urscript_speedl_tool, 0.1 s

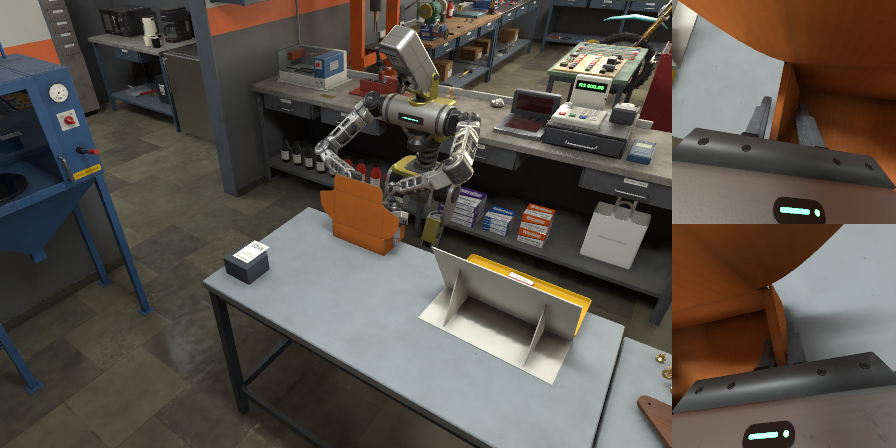R -12 1060 1550, -27 89 -38, -81 0 59, 9. L 182 1044 1409, -13 73 -67, -76 36 55, 35. Base. Camera 1883, -2 56 83, 100 3 0

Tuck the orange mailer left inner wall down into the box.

speedl(in_tool([0.000, 0.000, 0.000, 0.00, 0.00, 0.00]), a=5) # right
rq_move(238) # right
speedl(in_tool([-0.013, 0.014, 0.012, -0.51, -0.33, -0.40]), a=5) # left
rq_move(195) # left
set_base([0.000, 0.000, 0.00])
